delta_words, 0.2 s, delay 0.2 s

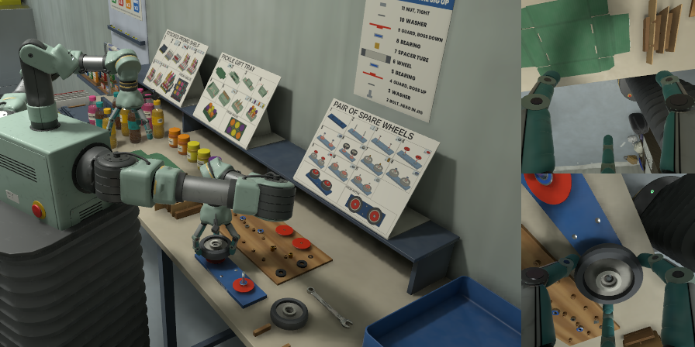R -97 864 1201, 0 100 0, -90 0 44, 93, tips 0 -54 147, 48 27 147, -47 27 147. L -421 674 1599, 0 100 0, 84 0 -54, 142, tips 0 82 147, 71 -41 147, -71 -41 147. Base. Camera 923, 2 46 89, 100 -4 0

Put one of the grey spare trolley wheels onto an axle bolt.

R left 1 down 11 tipaway 0 close 15t500516499i476488497m522487497 L right 0 B500500500
